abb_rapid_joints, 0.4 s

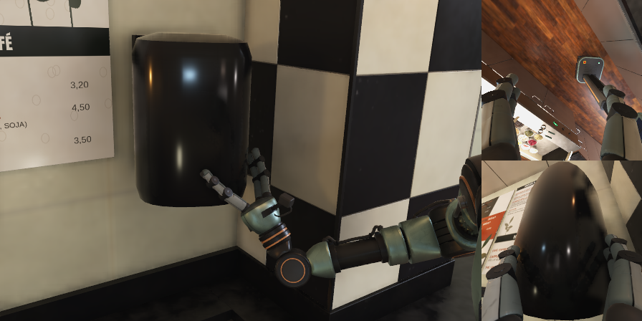R joints -22 58 98 76 72 54, 473 -562 1325, 60 -26 76, -46 -88 6, 126, tips 0 -75 145, 12 74 147, -12 75 146. L joints 29 112 103 -62 113 -77, 323 497 1451, 0 0 -100, 0 -100 0, 126, tips 0 75 145, 12 -74 147, -12 -74 147. Torso joints 879. Camera 301 339 1606, 16 -95 -28, -98 -18 4
T_ROB_R: MoveAbsJ [-21.9,58.3,97.6,76.4,72.1,54.2], vmax, fine, tool0;
T_ROB_R: g_MoveTo 126.1;
T_ROB_R: Set_thumb [0.0,-75.2,145.4];
T_ROB_R: Set_index [11.5,73.7,146.7];
T_ROB_R: Set_middle [-11.5,74.6,146.3];
T_ROB_L: MoveAbsJ [28.6,112.0,102.8,-62.4,113.3,-77.1], vmax, fine, tool0;
T_ROB_L: g_MoveTo 126.1;
T_ROB_L: Set_thumb [0.0,75.1,145.4];
T_ROB_L: Set_index [11.5,-74.1,146.5];
T_ROB_L: Set_middle [-11.5,-74.1,146.5];
Set_torso [879.0];

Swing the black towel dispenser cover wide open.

T_ROB_R: MoveAbsJ [-7.4,35.9,101.3,68.1,60.0,29.3], vmax, fine, tool0;
T_ROB_R: Set_thumb [0.0,-74.9,145.6];
T_ROB_R: Set_index [11.5,73.6,146.8];
T_ROB_R: Set_middle [-11.5,73.6,146.8];
T_ROB_L: MoveAbsJ [28.2,112.2,102.6,-62.3,112.9,-77.3], vmax, fine, tool0;
